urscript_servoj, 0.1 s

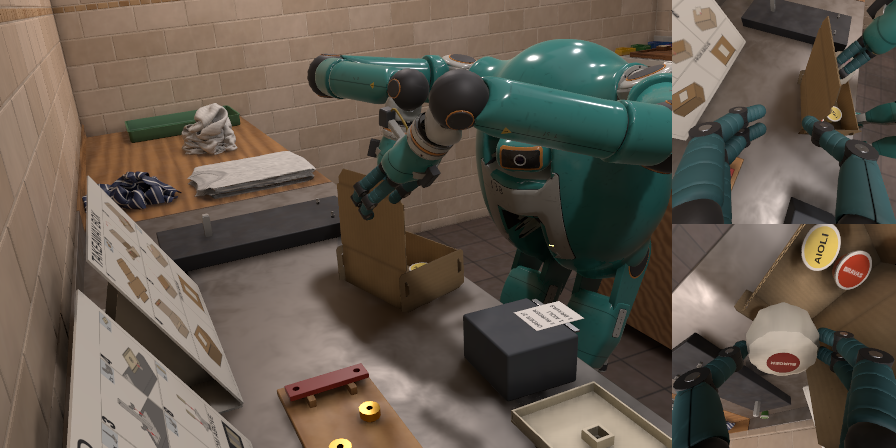R joints 112 44 -75 108 88 -100 43, 457 -66 131, 20 -20 -96, 71 70 0, 72, tips 0 -47 146, 12 43 147, -12 43 146. L joints 96 58 -51 69 122 -82 35, 596 116 230, 0 -70 -71, -100 0 0, 40, tips 0 29 146, 12 -28 146, -12 -28 147. Torso joints 439. Base. Camera 1151 813 542, -52 -77 -36, -81 59 -10
servoj([1.9515, 0.7707, -1.3019, 1.8846, 1.5339, -1.7489, 0.7418]) # right
rq_move(109) # right
set_thumb([0.000, -0.047, 0.146]) # right
set_index([0.012, 0.043, 0.147]) # right
set_middle([-0.012, 0.043, 0.146]) # right
servoj([1.6795, 1.0047, -0.8966, 1.2036, 2.1229, -1.4304, 0.6058]) # left
rq_move(175) # left
set_thumb([0.000, 0.029, 0.146]) # left
set_index([0.012, -0.028, 0.146]) # left
set_middle([-0.012, -0.028, 0.147]) # left
set_torso([0.439])
set_base([0.000, 0.000, 0.0000])

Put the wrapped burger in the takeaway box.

servoj([1.9690, 0.6953, -1.3092, 1.8131, 1.5406, -1.7587, 0.7952]) # right
rq_move(138) # right
set_thumb([0.000, -0.032, 0.145]) # right
set_index([0.012, 0.032, 0.146]) # right
set_middle([-0.012, 0.030, 0.145]) # right
servoj([1.6793, 1.0051, -0.8965, 1.2063, 2.1224, -1.4290, 0.6077]) # left
rq_move(174) # left
set_index([0.012, -0.028, 0.147]) # left
set_base([0.000, 0.000, -0.0002])
